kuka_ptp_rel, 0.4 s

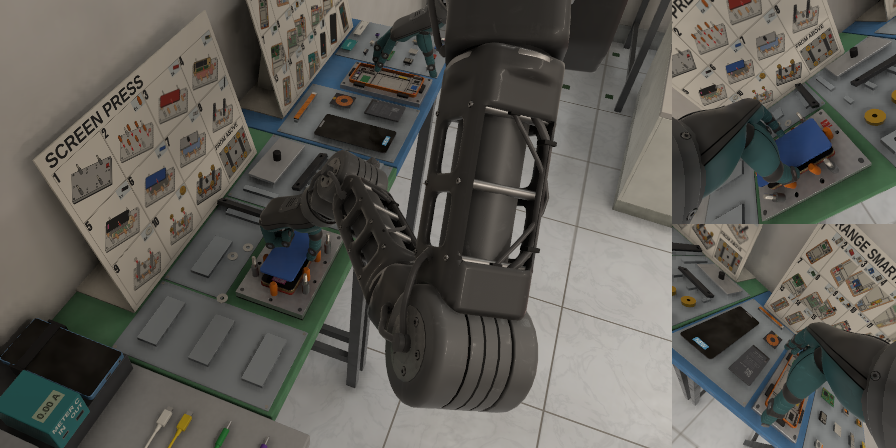R joints -67 -6 23 137 40 -39 -33, 158 -339 91, 0 0 -100, 100 0 0, 96, tips 15 -12 123, 21 106 124, 4 106 125, -13 107 122. L joints -7 55 -59 127 -17 -57 71, 275 164 52, 1 0 -100, -98 19 -1, 35, tips 15 -12 124, 15 -80 126, 7 -44 65, -10 -42 58. Torso joints 565. Base. Camera 83 781 801, 13 -67 -73, -98 -21 2

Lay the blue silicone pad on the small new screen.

L: PTP_REL {A1 -0.20, A2 0.21, A3 0.23, A4 -0.43, A5 -0.16, A6 1.25, A7 0.65}
L: GRIP(20.7)
L: SET_thumb({thumb_x -0.7, thumb_y 3.2, thumb_z 0.9})
L: SET_index({index_x -0.8, index_y -3.0, index_z 0.9})
L: SET_ring({ring_x 0.0, ring_y -1.1, ring_z -1.7})
